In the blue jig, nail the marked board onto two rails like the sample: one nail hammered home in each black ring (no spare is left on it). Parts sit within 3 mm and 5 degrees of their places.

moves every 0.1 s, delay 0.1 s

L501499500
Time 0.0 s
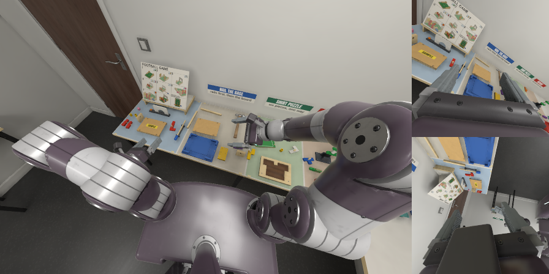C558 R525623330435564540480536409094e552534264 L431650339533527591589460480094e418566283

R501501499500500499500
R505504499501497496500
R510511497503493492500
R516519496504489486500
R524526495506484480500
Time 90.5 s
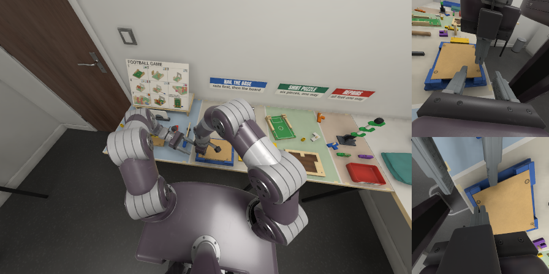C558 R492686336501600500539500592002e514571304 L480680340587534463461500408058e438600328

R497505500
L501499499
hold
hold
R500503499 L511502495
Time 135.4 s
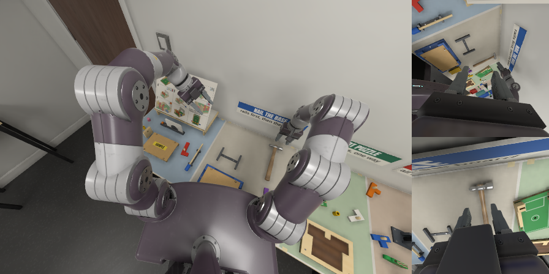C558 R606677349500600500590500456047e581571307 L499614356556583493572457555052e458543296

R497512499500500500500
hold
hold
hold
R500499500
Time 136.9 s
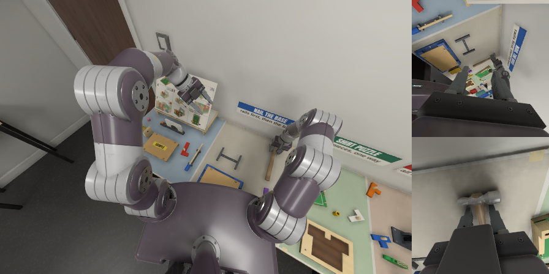C558 R608701347500600500589500455039e586588313 L499614356556583493572457555052e458542296

hold
R500501500500501500481
hold
hold
R499501498500500500497
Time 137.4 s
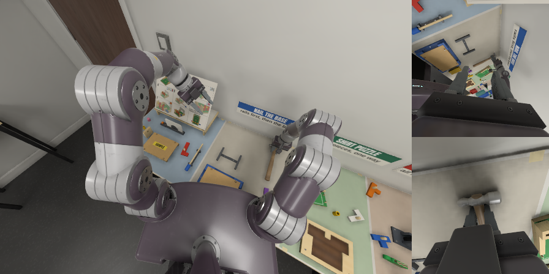C558 R608701347500600500589500455020e586588313 L499614356556583493572457555052e458543296

hold
R499501498500500500490
R499501498500500500490
R499501498500500500490
R499496499
R499487499
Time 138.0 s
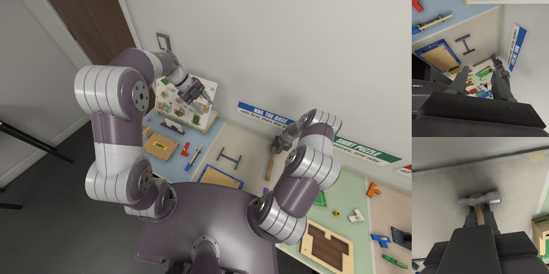C558 R607700347500600500589500455020e586588313 L498614356556583492572457555052e458542296

R500475500
R500466499
R499459499
R499454500
R500452500
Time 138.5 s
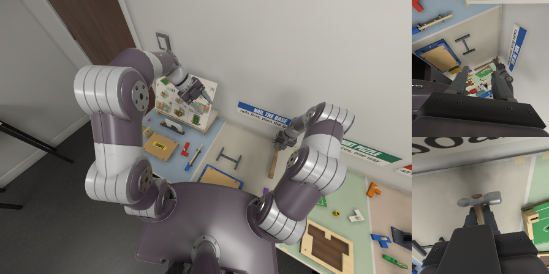C558 R608681347500600500589500455020e583575308 L498614356556583492572457555052e458542296

R500451500
R500461499
R499480499
hold
hold
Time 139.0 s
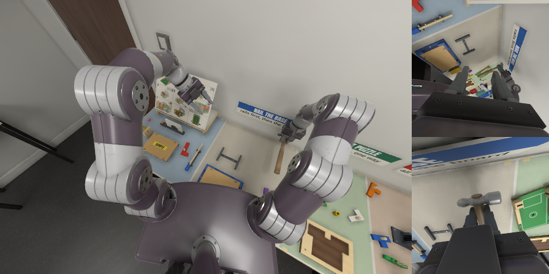C558 R608669347500600500589500455020e580566304 L499614356556583493572457555052e458543296

hold
hold
hold
B497501497
B488505489
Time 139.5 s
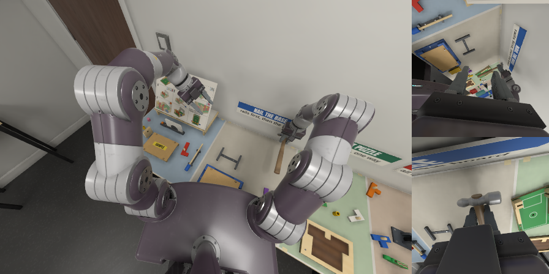C558 R607669347500600500589500455020e580566303 L498614356556583492572457555052e458542295

B476510478
R498496496501500499500 B463515467
B453519457
B447522451
B443525447
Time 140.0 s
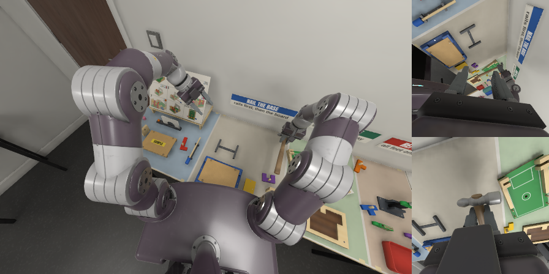C558 R607669347500600500589500455020e580565303 L498614356556583493572457555052e457542295

B443525447
B444524448
B451521455
B459518462
B469513471
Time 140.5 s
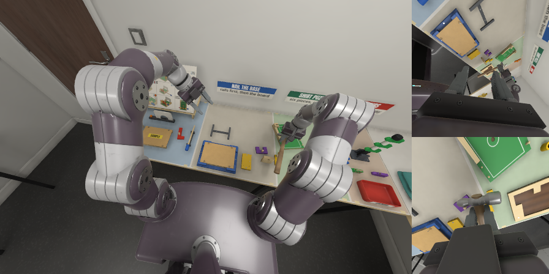C558 R608669348500600501589500455020e581566305 L499614357556583493572457555052e458543298

B482507483
hold
hold
hold
hold
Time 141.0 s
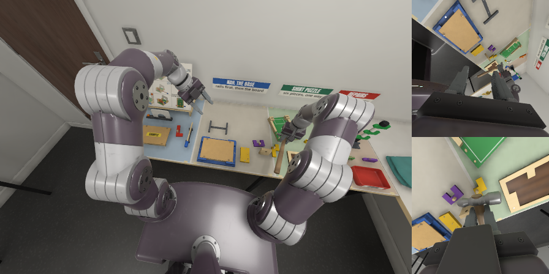C558 R607670347500600500589500455020e580566303 L498614356556583492572457555052e458543296

hold
hold
hold
hold
hold
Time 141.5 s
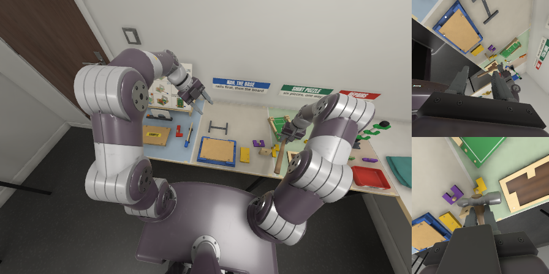C558 R608669347500600500589500455020e580566304 L498614356556583492572457555052e458543296

hold
hold
hold
Re502497504 Le500501501
hold
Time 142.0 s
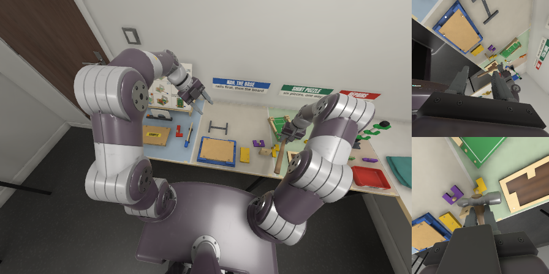C558 R608669347500600500589500455020e581565304 L499614356556583493572457555052e458543296

hold
R493493501504506497500
R487488502507513494500
R483485503509516494500
R481485503510515495500
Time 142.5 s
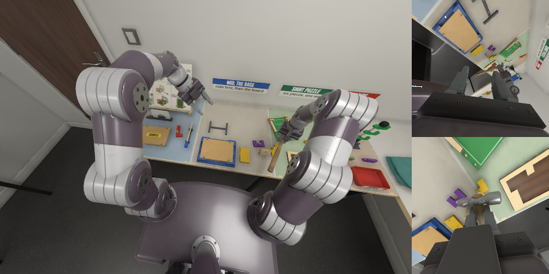C558 R604667348507599508581499441020e576560301 L498615356556583492572457555052e458543296

R481486504511515497500
R481486504512515498500
R480487504512514500500
R479488504513513501500
R478490504514513503500
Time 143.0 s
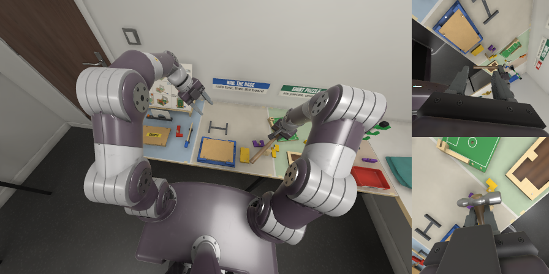C558 R594661351516595527562511423020e567553295 L499615356556583492572457555052e458543296

R478491503513513505500
R480492503512511505500
R482494503511509505500
R481495502510508507500
R477495502511509510500e499488509 Le500500501
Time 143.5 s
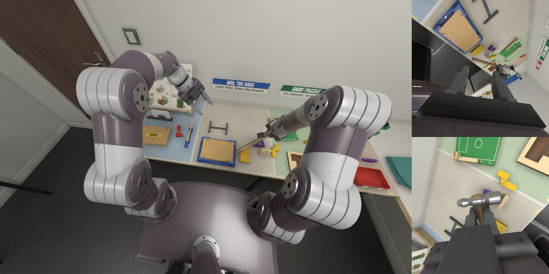C558 R584657353515589543544533417020e561550289 L499614356556583493572457555052e458543296

R475495502513509512500
R469499504515508516500
R472504501512508515500
R476500500511508514500
R476500499510507515500
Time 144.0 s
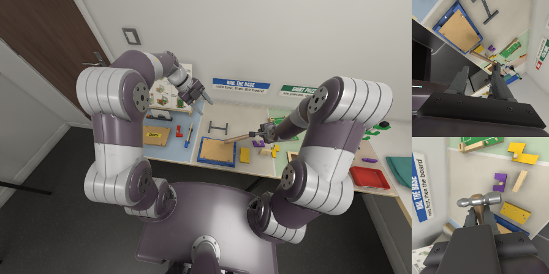C558 R571657354505580560519558421019e561548294 L499615356556583492572457555052e458543296

R476501500509506516500
R477503500509507516500
R478504499508507517500
R478504498507506517500
R479504498506505517500
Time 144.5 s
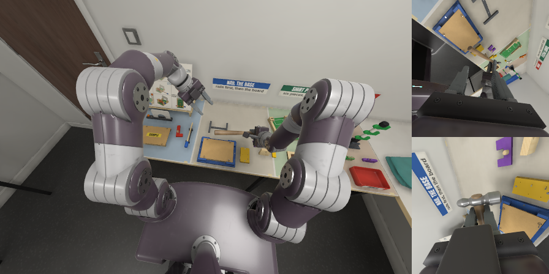C558 R559659355491569572490571431019e561552299 L499615356556583492572457555052e458543296

R479505497506505518500
R479505497505504519500
R480505497505504519500
R481506497504504519500
R481506497503504518500
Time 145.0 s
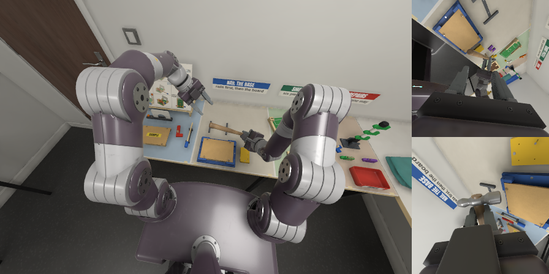C558 R548662354476556579460569439019e562561306 L499615356556583493572457555052e458543296

R481506496503503518500
R482506495503503519500
R482505495502503519500
R483505496501503519500
R483506495501502519500
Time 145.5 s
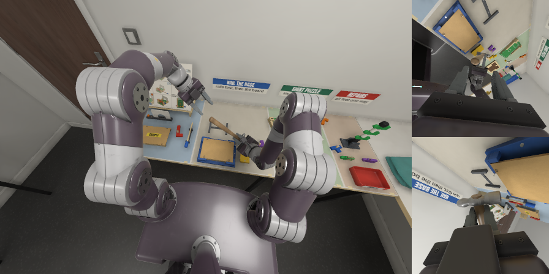C558 R539665353464543583435553445019e562573314 L499615356556583493572457555052e458543296

R485505496501502517500
R492502497500501509500
hold
hold
L509513496499500499500
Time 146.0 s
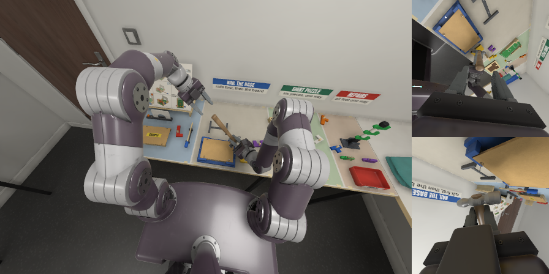C558 R535667352459536584427543446019e562579317 L499615356556583493572457555052e458543296

L517526494497500497500
L521531493497499497500
L520529494
L520527494
L519526495500500499500
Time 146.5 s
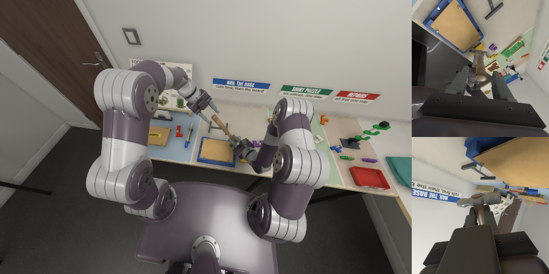C558 R535667352459536584427543446019e562579317 L508629354558581490570457557052e462548301

L519525496
L517523497500500500500
L513517497
L509511497
L506508497
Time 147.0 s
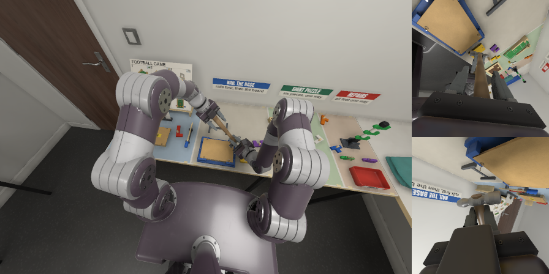C558 R535667352459536584427543446019e562579317 L516640352558581490570457557052e466552305

L505507498
hold
hold
L500500498500500500474
hold
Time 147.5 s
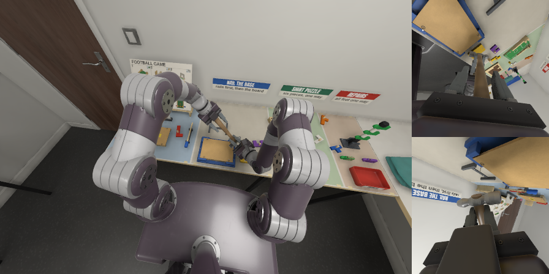C558 R535667352459537584427543446019e562579317 L518642352558581490570456557050e467553306

hold
hold
L500500499500500500490
L500500499500500500490
L500500498500500500490
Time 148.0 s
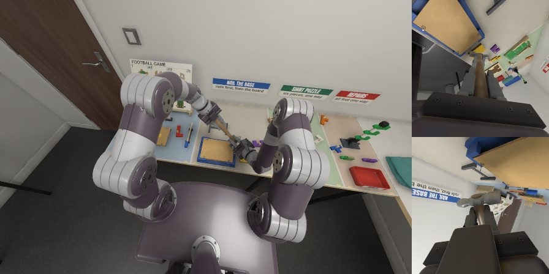C558 R535667352459537584428543446019e562579317 L518642352558581490570457556026e467553306

hold
hold
hold
R499498499500500501518
hold
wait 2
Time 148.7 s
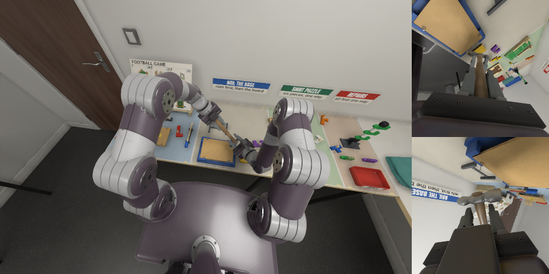C558 R535666352459536584427543446037e562579317 L518643352558581490571457556026e467553306

R504497491
R510490478
R516485468
R517484465 L500498499
R513488472
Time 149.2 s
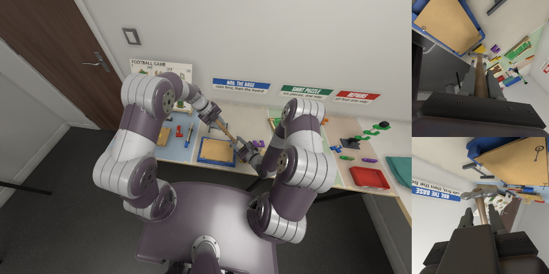C558 R540662342459536584427543446037e573576310 L518642352558581490570457556026e467553306

R506494486
hold
hold
hold
hold
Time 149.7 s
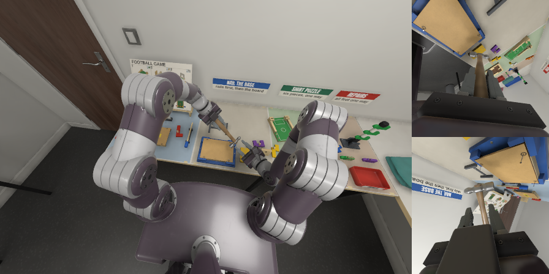C558 R542660337459536584427543446037e576575308 L518642352558581490570457557026e467553306

hold
hold
L485502500498504493500
L471506501496509487500
L464508502496510484500
R498499500501500499500 L466508502498509484500
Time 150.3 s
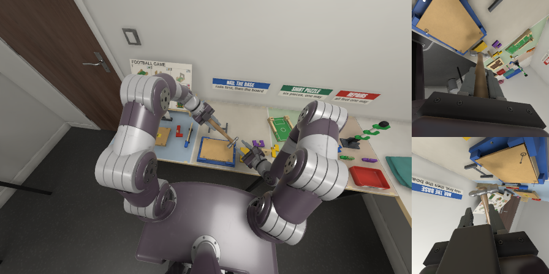C558 R542660337459536584427542446037e576575308 L508645353568571480569449552026e461558313

R494499500503495495500 L469508501501506483500
R490500500505489491500 L471509501502504482500
R489500501506485489500 L472509501504502481500
R489500502506485489500 L473509502505501482500
R489500501506485489500 L474509502507500483500
